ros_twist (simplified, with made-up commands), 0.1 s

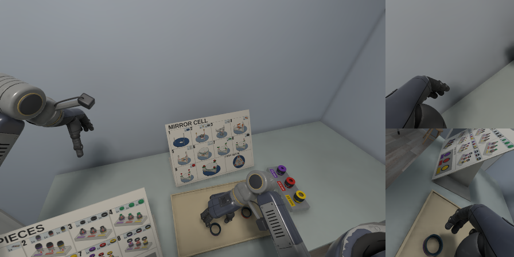R 351 -171 71, 0 1 -100, 14 99 1, 50, tips 15 15 124, 24 79 125, 6 80 125, -10 40 66, -21 39 60. L 567 211 365, 0 0 -100, -100 0 0, 96, tips 15 12 123, 21 -106 124, 4 -106 125, -13 -107 122, -28 -104 102. Base. Camera 117 -20 717, 76 -19 -63, -24 -97 0

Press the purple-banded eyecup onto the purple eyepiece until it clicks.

right_twist: {linear: {x: -0.006, y: 0.013, z: -0.067}, angular: {x: 0.00, y: 0.00, z: 0.00}}
right_gripper: {position: 0.050}
right_thumb: {thumb_x: 0.000, thumb_y: 0.000, thumb_z: 0.000}
right_index: {index_x: 0.000, index_y: 0.000, index_z: 0.000}
right_middle: {middle_x: 0.000, middle_y: 0.000, middle_z: 0.000}
right_ring: {ring_x: 0.000, ring_y: 0.000, ring_z: 0.000}
right_little: {little_x: 0.000, little_y: 0.000, little_z: 0.000}
left_twist: {linear: {x: 0.000, y: 0.000, z: 0.000}, angular: {x: 0.00, y: 0.00, z: 0.00}}
left_gripper: {position: 0.096}
left_thumb: {thumb_x: 0.000, thumb_y: 0.000, thumb_z: 0.000}
left_index: {index_x: 0.000, index_y: 0.000, index_z: 0.000}
left_middle: {middle_x: 0.000, middle_y: 0.000, middle_z: 0.000}
left_ring: {ring_x: 0.000, ring_y: 0.000, ring_z: 0.000}
left_little: {little_x: 0.000, little_y: 0.000, little_z: 0.000}
cmd_vel: {linear: {x: 0.000, y: 0.000}, angular: {z: 0.00}}
